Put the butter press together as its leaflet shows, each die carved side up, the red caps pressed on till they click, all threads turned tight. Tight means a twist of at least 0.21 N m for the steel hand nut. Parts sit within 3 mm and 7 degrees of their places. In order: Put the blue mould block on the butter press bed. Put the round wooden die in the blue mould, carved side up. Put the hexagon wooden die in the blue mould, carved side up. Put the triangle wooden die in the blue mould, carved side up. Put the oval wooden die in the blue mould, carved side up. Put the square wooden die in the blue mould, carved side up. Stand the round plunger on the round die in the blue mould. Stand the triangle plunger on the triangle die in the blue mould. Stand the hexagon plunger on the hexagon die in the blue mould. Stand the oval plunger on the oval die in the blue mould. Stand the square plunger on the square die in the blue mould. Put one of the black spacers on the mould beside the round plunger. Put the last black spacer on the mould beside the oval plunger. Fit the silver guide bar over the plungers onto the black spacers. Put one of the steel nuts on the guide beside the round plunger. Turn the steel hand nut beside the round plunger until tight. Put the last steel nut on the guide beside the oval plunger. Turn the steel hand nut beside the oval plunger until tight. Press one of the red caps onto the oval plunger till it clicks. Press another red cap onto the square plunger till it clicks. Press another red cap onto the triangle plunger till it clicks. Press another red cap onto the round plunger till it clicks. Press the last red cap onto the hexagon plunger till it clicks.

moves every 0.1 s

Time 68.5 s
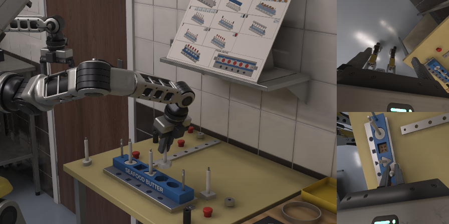C519 R496660621475592529575500566011e453587569 L398630713500600500591500458110e327579723

R493507467500502501500
R494510481
R497512492
R498508498500500500500
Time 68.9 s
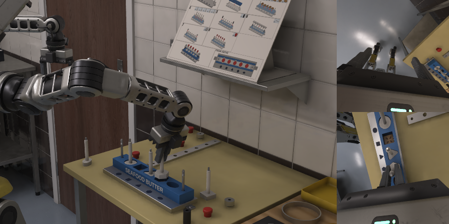C519 R494664614474592529576501565011e450586566 L398630713500600500591500458110e327579723

hold
hold
hold
R500502500
R500504500
